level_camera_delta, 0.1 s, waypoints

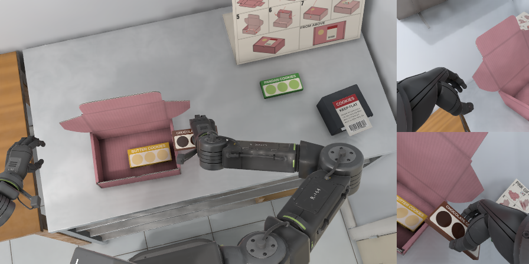R -6 1266 371, -8 100 -1, -16 0 99, 52, tips 12 6 105, 18 71 105, 3 71 105, -10 71 102, -23 68 92. L -411 1188 304, 22 89 41, -2 42 -91, 32, tips 12 -17 105, 18 -61 105, 3 -62 105, -10 -62 102, -23 -64 92. Base. Camera 1402, 0 96 29, 100 0 0

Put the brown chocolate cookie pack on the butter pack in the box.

R424500488499499505486t501513500i500493499m500496499r499499501l500501500 L500500500500500499501t500500499i500500500m500500500r500500500l500501500 B500501500
